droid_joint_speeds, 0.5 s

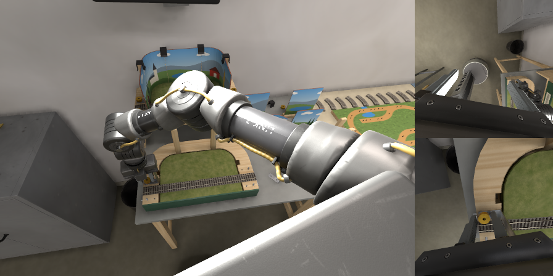R joints 80 -15 -123 56 -59 8 -7, 519 48 84, -1 0 -100, -11 -99 0, 31. L joints 164 59 -135 135 -84 39 -151, 330 401 498, 0 -1 -100, 82 -57 0, 110. Torso joints 928. Base. Head -23 52. Camera 119 -29 767, 57 -24 -79, -39 -92 0

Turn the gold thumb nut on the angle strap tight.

[0.01, 0.01, -0.02, 0.02, 0.03, 0.01, -2.16, 0.72, 0.00, 0.00, 0.00, 0.00, 0.00, 0.00, 0.00, 0.00, 0.001, 0.000, 0.000, 0.000, 0.00, 0.00]
